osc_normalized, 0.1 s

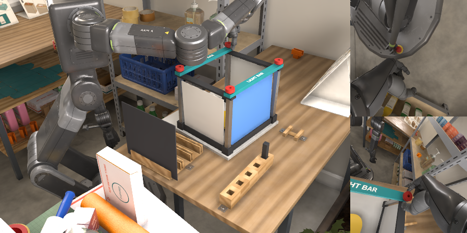R 522 -176 1068, 1 0 -100, -13 99 0, 19, tips 15 23 124, 15 71 126, 6 43 72, -10 41 63, -21 39 58. L 56 308 388, 14 72 -68, -8 69 72, 27, tips 15 -17 124, 15 -76 126, 7 -44 74, -10 -40 66, -21 -39 59. Base. Camera -69 -1364 1629, 24 79 -56, 95 -32 -5

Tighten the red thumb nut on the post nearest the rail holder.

[0.004, 0.006, -0.002, 0.001, 0.004, 0.195, 0.73, 0.000, 0.032, -0.006, 0.000, -0.028, -0.006, 0.000, 0.000, 0.000, 0.000, 0.000, 0.000, -0.003, 0.001, -0.006, 0.000, 0.000, 0.000, 0.000, 0.000, 0.000, 0.44, 0.000, 0.000, 0.000, 0.000, 0.000, 0.000, 0.000, 0.000, 0.000, 0.000, 0.000, 0.000, 0.000, 0.000, 0.000, 0.000, 0.000, 0.000]
